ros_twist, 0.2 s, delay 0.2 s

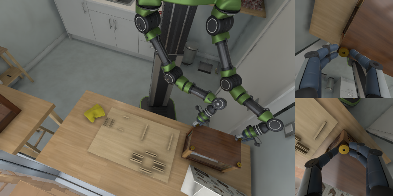R 549 146 1069, 0 0 -100, -45 89 0, 25, tips 0 -22 144, 12 21 146, -12 21 146. L 655 418 1069, 0 0 -100, 3 -100 0, 28, tips 0 23 145, 12 -22 146, -12 -22 146. Base. Camera 973 -274 2038, -55 7 -83, 3 100 6

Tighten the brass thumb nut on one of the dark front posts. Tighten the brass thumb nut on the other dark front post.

right_twist: {linear: {x: -0.002, y: 0.002, z: 0.001}, angular: {x: 0.00, y: 0.01, z: 1.71}}
right_gripper: {position: 0.029}
right_thumb: {thumb_x: 0.000, thumb_y: -0.004, thumb_z: 0.005}
right_index: {index_x: 0.000, index_y: 0.000, index_z: 0.000}
right_middle: {middle_x: 0.000, middle_y: 0.000, middle_z: 0.000}
left_twist: {linear: {x: 0.001, y: 0.000, z: -0.002}, angular: {x: 0.00, y: 0.01, z: 1.71}}
left_gripper: {position: 0.029}
left_thumb: {thumb_x: 0.000, thumb_y: 0.000, thumb_z: 0.000}
left_index: {index_x: 0.000, index_y: 0.000, index_z: 0.000}
left_middle: {middle_x: 0.000, middle_y: 0.000, middle_z: 0.000}
cmd_vel: {linear: {x: 0.000, y: 0.000}, angular: {z: 0.00}}
